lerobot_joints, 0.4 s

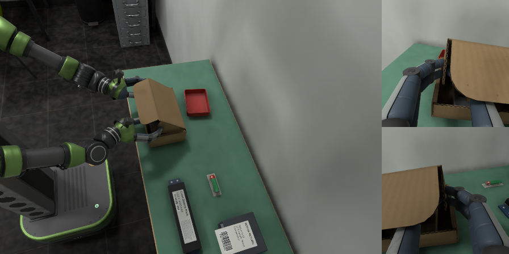R joints -14 -12 68 134 -35 -44, 511 -103 115, 98 -3 -21, -4 -100 -4, 0, tips 0 -9 144, 12 6 145, -12 6 145. L joints -19 -12 67 141 -33 -48, 511 86 115, 98 3 -21, 4 -100 4, 0, tips 0 6 143, 12 -8 146, -12 -10 145. Torso joints 836. Base. Camera 427 -537 876, 22 47 -86, 96 -27 10
{"right_j1.pos": -14.2, "right_j2.pos": -12.3, "right_j3.pos": 67.7, "right_j4.pos": 134.2, "right_j5.pos": -35.1, "right_j6.pos": -43.7, "right_grip.pos": 0, "right_thumb_x.pos": 0.0, "right_thumb_y.pos": -8.6, "right_thumb_z.pos": 144.1, "right_index_x.pos": 11.5, "right_index_y.pos": 5.8, "right_index_z.pos": 145.2, "right_middle_x.pos": -11.5, "right_middle_y.pos": 6.5, "right_middle_z.pos": 145.5, "left_j1.pos": -18.6, "left_j2.pos": -11.7, "left_j3.pos": 67.3, "left_j4.pos": 140.8, "left_j5.pos": -32.6, "left_j6.pos": -48.4, "left_grip.pos": 0, "left_thumb_x.pos": 0.0, "left_thumb_y.pos": 6.0, "left_thumb_z.pos": 143.5, "left_index_x.pos": 11.5, "left_index_y.pos": -8.2, "left_index_z.pos": 145.7, "left_middle_x.pos": -11.5, "left_middle_y.pos": -9.6, "left_middle_z.pos": 145.2, "t1.pos": 836.2, "forward.pos": 0.0, "left.pos": 0.0, "turn_left.pos": 0.0}

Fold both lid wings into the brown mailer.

{"right_j1.pos": -14.5, "right_j2.pos": -10.7, "right_j3.pos": 62.7, "right_j4.pos": 139.5, "right_j5.pos": -38.7, "right_j6.pos": -50.7, "right_grip.pos": 0, "right_thumb_x.pos": 0.0, "right_thumb_y.pos": 3.0, "right_thumb_z.pos": 138.7, "right_index_x.pos": 11.5, "right_index_y.pos": -9.2, "right_index_z.pos": 139.2, "right_middle_x.pos": -11.5, "right_middle_y.pos": -3.7, "right_middle_z.pos": 140.6, "left_j1.pos": -18.9, "left_j2.pos": -10.2, "left_j3.pos": 62.4, "left_j4.pos": 145.4, "left_j5.pos": -36.1, "left_j6.pos": -54.7, "left_grip.pos": 0, "left_thumb_x.pos": 0.0, "left_thumb_y.pos": -4.7, "left_thumb_z.pos": 138.0, "left_index_x.pos": 11.5, "left_index_y.pos": 8.6, "left_index_z.pos": 138.2, "left_middle_x.pos": -11.5, "left_middle_y.pos": -2.4, "left_middle_z.pos": 142.1, "t1.pos": 836.0, "forward.pos": 0.1, "left.pos": -0.1, "turn_left.pos": 0.0}
